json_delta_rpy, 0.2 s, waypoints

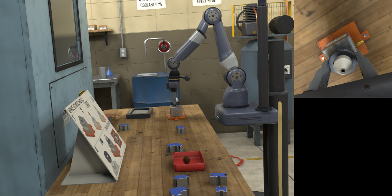R 407 0 95, 0 0 -100, 22 98 0, 53. Base. Camera 504 2135 476, 3 -99 -16, -100 -2 -7

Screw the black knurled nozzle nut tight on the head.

{"arm": {"position": {"x": 0.3, "y": 0.7, "z": 0.7}, "rotation": {"roll": 0.0, "pitch": 0.0, "yaw": -27.2}, "grip": 0.39}, "base": {"forward": 0.0, "left": -0.1, "turn_left": 0.0}}
